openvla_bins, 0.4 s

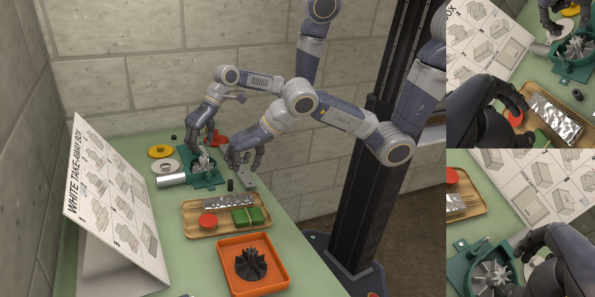R -70 -9 982, -3 86 51, -74 32 -59, 36, tips 15 21 124, 24 72 125, 7 72 125, -10 41 65, -22 39 59. L 58 47 801, -1 86 51, 99 8 -13, 28, tips 15 -26 125, 24 -69 126, 6 -69 125, -10 -40 66, -21 -39 60. Base. Camera 601, 1 -86 -51

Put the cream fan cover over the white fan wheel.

67 141 138 128 159 144 96 128 128 128 128 128 128 128 128 128 128 128 128 128 128 128 128 128 128 128 128 128 74 128 128 128 128 128 128 128 128 128 128 128 128 128 128 128 128 128 128
